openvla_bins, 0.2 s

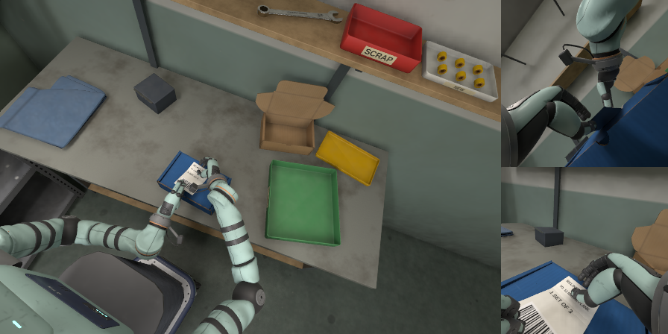R -178 4 884, -65 5 76, 27 -92 29, 15, tips 15 26 103, 18 55 105, 4 51 101. L -225 69 828, 21 -51 84, -30 78 55, 9, tips 13 -28 104, 14 -48 104, 4 -51 104. Base. Camera 1757, 15 -41 -90

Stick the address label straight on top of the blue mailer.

128 128 128 128 128 128 88 128 126 129 128 128 128 127 129 129 122 141 123 107 124 137 26 128 128 128 128 128 128 128 128 128 128 128 128
